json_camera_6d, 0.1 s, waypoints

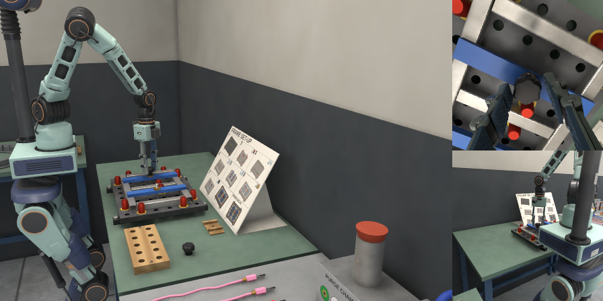R -310 67 1633, 1 96 29, 47 -26 85, 46. Base. Camera 1454, -1 -96 -29
{"arm": {"position": [-0.310, 0.067, 1.633], "rotation": [-0.884, -0.126, 0.451, 0.468, -0.256, 0.846], "gripper": 0.046}, "base": [0.000, 0.000, 0.000]}

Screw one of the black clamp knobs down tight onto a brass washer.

{"arm": {"position": [-0.310, 0.067, 1.633], "rotation": [-0.881, -0.128, 0.455, 0.473, -0.256, 0.843], "gripper": 0.006}, "base": [0.001, 0.001, 0.000]}
